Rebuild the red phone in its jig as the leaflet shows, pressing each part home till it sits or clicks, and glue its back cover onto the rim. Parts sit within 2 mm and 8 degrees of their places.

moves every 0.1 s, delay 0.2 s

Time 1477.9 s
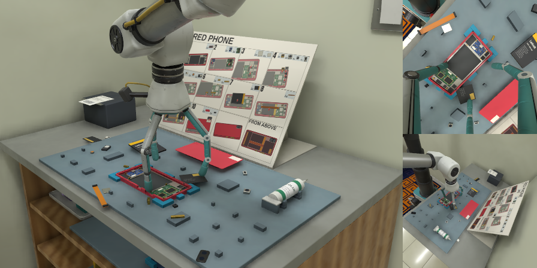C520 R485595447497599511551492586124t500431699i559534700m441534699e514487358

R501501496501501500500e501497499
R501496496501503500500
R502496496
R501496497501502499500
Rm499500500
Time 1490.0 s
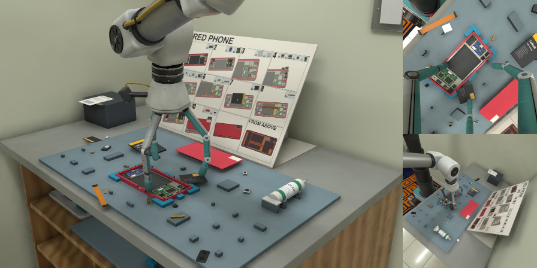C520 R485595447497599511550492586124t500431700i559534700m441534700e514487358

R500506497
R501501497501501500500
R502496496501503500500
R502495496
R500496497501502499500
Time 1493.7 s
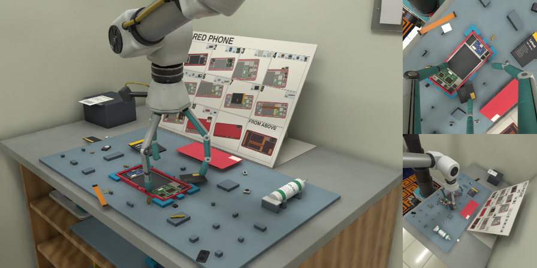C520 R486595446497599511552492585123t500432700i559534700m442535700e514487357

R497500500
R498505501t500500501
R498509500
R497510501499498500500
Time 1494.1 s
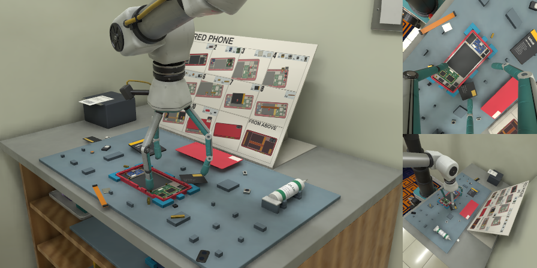C520 R487594446497599512553491584123t500432699i559534700m441534700e514486356

R497508501499496500500
R498507500500496500500
hold
hold
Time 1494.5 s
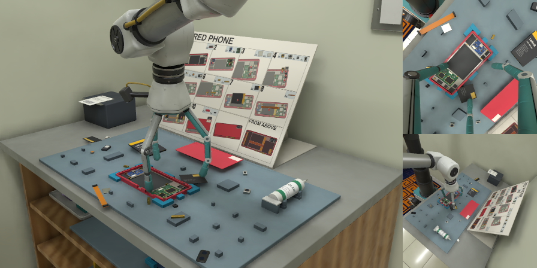C520 R486595446496599511552492585123t500432700i559534700m441534700e514487357

Rm500501500
hold
Rt500499500
hold
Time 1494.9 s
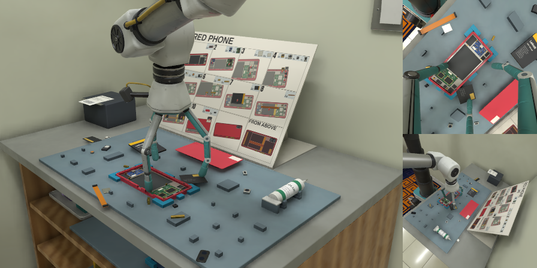C520 R485595447496599511550493586124t500432700i559534700m441534700e514487358

Rm500501500
hold
hold
Rm500501500
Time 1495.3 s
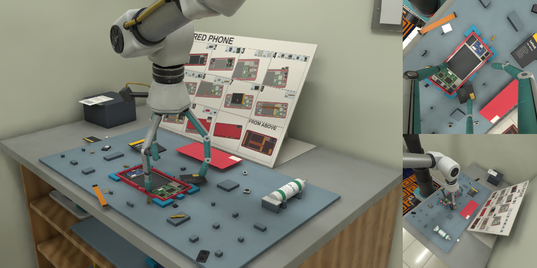C520 R485595447496599511550492586124t500432699i559534700m441534700e514487358

hold
hold
Rm500502500
hold
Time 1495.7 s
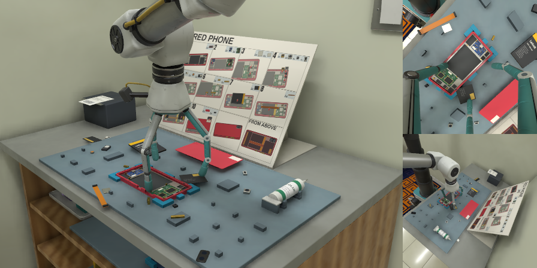C520 R485595447496599511551492586124t500432699i559534700m441534699e514487358

hold
hold
hold
hold
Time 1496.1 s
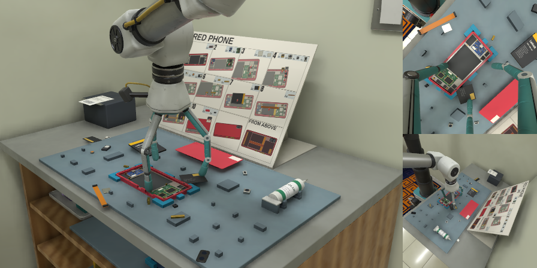C520 R485595447497599511551492586124t500432699i559534700m441534699e514487358

R500505497
R501500497501501500500m500502501e501497500
R502496496501503499500e502495498
R502495497
Rm500499500
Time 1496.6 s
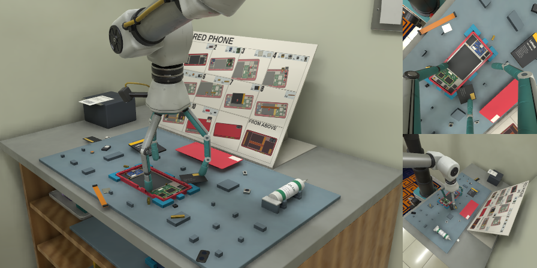C520 R486595446497599511551492585123t500432700i559534700m441535699e514487357

hold
R498500500
R498504500500500500500m500499500
R498508500500500501500
R498509500500498501500
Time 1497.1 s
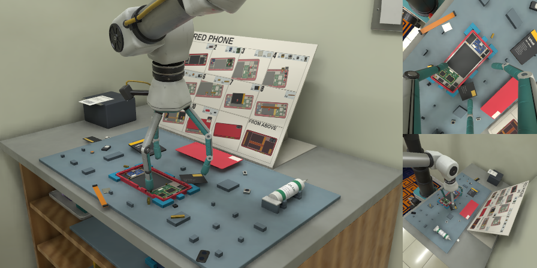C520 R486594446498599512553491584124t500431700i559534700m441535700e515486356

R497508501500496501500t500501500
hold
R498506500500498499500
hold
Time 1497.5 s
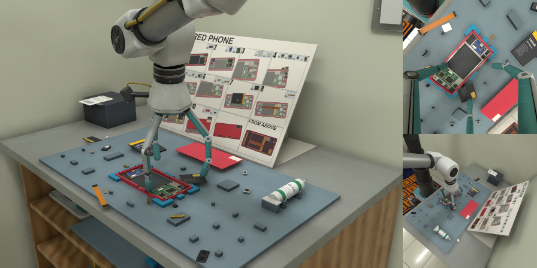C520 R486595446496599512552492585124t500432699i559534700m441534700e514486357

hold
hold
hold
Rt500500501
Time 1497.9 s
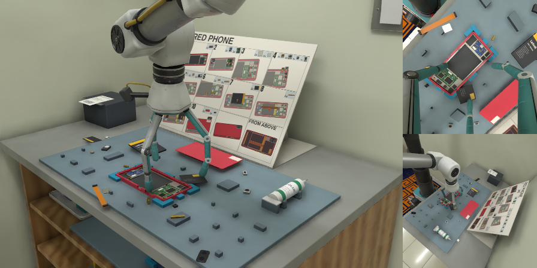C520 R485596447496599511550493586124t500432699i559534700m441534699e514487358

hold
hold
hold
hold
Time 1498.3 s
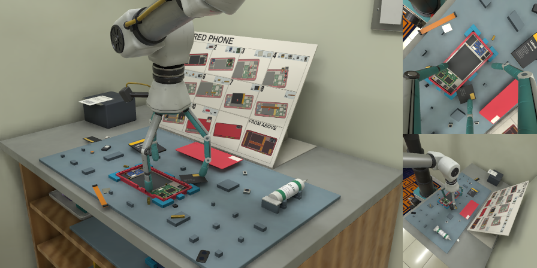C520 R485595447496599510550493586124t500432700i559534700m441534699e514486358

hold
hold
hold
hold
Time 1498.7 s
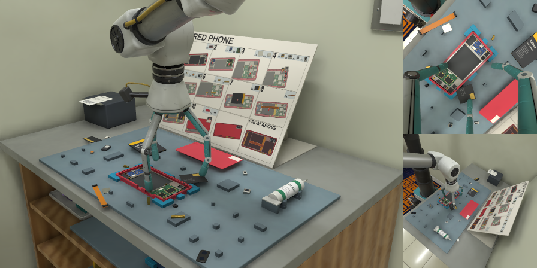C520 R485595447496599511550493586124t500432700i559534700m441534699e514486358

hold
hold
hold
hold
hold
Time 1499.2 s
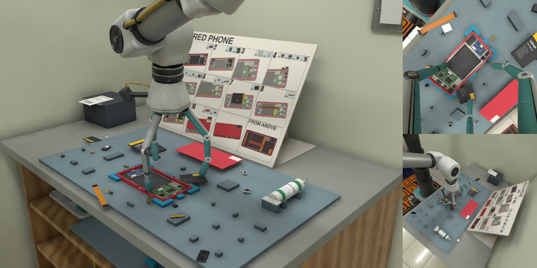C520 R485595447497599511550492586124t500431700i559534700m441534699e514487358

hold
R501501497501501500500
R502496496501503500500
R502495496m500499501
R501496497501502499500t500500499
hold
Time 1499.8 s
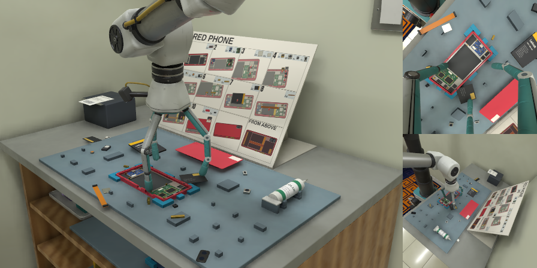C520 R486595446497599511552492585124t500432700i559534700m441534700e514486358

hold
R498505500500500500500m500500499
R498509500500500501500
R497510501500498501500
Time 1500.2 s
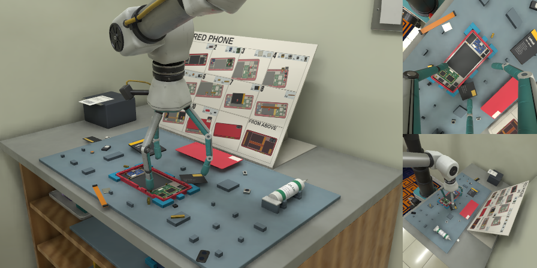C520 R487594446498599512553491584123t500432699i559534700m441534700e514486356

R496507501500496501500t500500501
R497506500500496500500
hold
hold
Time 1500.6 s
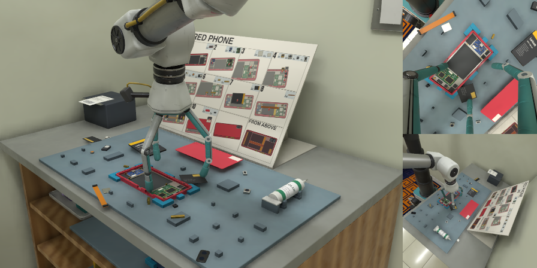C520 R486595446496599511552492585123t500432699i559534700m441534699e514487357

R500505498
Rt500499500
hold
Rm500501501
